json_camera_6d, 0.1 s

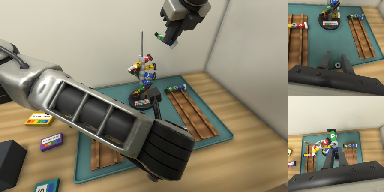R 84 -185 420, -20 32 92, 91 -28 30, 15. L 40 99 382, 5 14 99, 100 6 -6, 34. Base. Head -12 42. Camera 429, 0 -75 -66
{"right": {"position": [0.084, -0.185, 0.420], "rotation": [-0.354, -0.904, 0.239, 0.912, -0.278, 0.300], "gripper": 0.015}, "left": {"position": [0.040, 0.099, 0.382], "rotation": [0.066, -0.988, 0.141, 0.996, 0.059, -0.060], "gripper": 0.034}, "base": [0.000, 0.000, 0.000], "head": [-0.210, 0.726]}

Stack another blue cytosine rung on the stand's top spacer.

{"right": {"position": [0.066, -0.197, 0.402], "rotation": [-0.217, -0.937, 0.272, 0.967, -0.169, 0.190], "gripper": 0.000}, "left": {"position": [0.056, 0.132, 0.387], "rotation": [-0.030, -0.989, 0.143, 0.999, -0.025, 0.034], "gripper": 0.034}, "base": [0.000, 0.000, 0.000], "head": [-0.210, 0.726]}
